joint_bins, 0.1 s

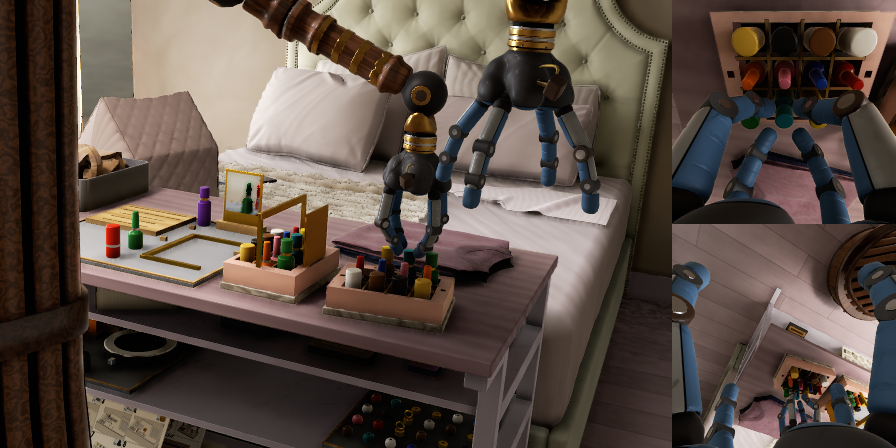R joints 103 71 -107 127 65 -89 -62, 414 -502 326, 0 0 -100, 0 100 0, 195, tips 0 -110 179, 109 0 179, 0 109 179, -109 0 179. L joints -9 63 -100 51 73 -66 45, 656 -190 119, 0 0 -100, -93 36 0, 35, tips 0 28 178, 26 0 178, -1 -27 178, -27 0 178. Torso joints 616. Base. Camera -594 -1002 553, 76 60 -26, 63 -77 6

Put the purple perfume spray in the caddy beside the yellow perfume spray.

128 128 128 128 128 128 128 255 128 128 128 128 128 128 128 128 128 128 128 128 137 130 127 141 126 124 132 55 128 128 128 128 128 128 128 128 128 129 128 129 128 128 128 128
